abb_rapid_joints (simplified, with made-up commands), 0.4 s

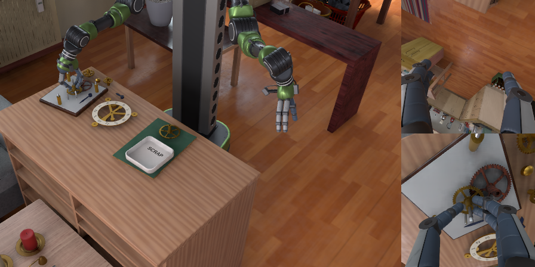R joints 6 4 88 -14 -57 -156, 538 -289 861, -5 3 -100, -90 44 6, 16, tips 0 -17 146, 12 16 147, -12 15 146. L joints 41 35 73 -29 -110 -44, 532 686 1057, 33 34 -88, -94 6 -33, 126, tips 0 75 145, 12 -74 147, -12 -74 147. Torso joints 746. Base. Camera 1766 919 2073, -68 -31 -67, -46 89 4
T_ROB_R: MoveAbsJ [6.3,3.8,87.7,-13.9,-57.2,-156.0], v10, fine, tool0;
T_ROB_R: g_MoveTo 15.6;
T_ROB_R: Set_thumb [0.0,-17.0,145.7];
T_ROB_R: Set_index [11.5,16.0,146.8];
T_ROB_R: Set_middle [-11.5,15.4,146.3];
T_ROB_L: MoveAbsJ [41.0,35.3,73.5,-29.1,-110.1,-43.8], v10, fine, tool0;
T_ROB_L: g_MoveTo 126.1;
T_ROB_L: Set_thumb [0.0,75.2,145.4];
T_ROB_L: Set_index [11.5,-74.1,146.5];
T_ROB_L: Set_middle [-11.5,-74.1,146.5];
Set_torso [746.5];
Set_base [0.0,0.0,0.0];

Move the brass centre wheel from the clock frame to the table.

T_ROB_R: g_MoveTo 4.7;
T_ROB_R: Set_thumb [0.0,-12.0,145.6];
T_ROB_R: Set_index [11.5,11.0,146.8];
T_ROB_R: Set_middle [-11.5,11.4,146.3];
